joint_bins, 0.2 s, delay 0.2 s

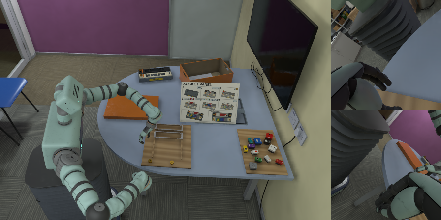R joints 74 85 -81 119 138 -56 -54, 379 -220 132, 0 0 -100, -17 99 0, 0, tips 13 35 104, 20 41 105, 5 41 105. L joints 77 47 -74 84 143 -97 -66, 463 127 92, 7 5 -100, 80 60 8, 39, tips 12 -14 104, 20 -65 105, 5 -65 105. Torso joints 218. Base. Camera 387 -1008 1419, 13 72 -68, 99 -16 2

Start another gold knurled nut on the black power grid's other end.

128 128 128 128 128 128 128 0 128 128 128 128 128 128 128 128 128 132 116 124 124 112 165 157 123 128 128 128 128 128 128 128 128 128 128 128 128 128
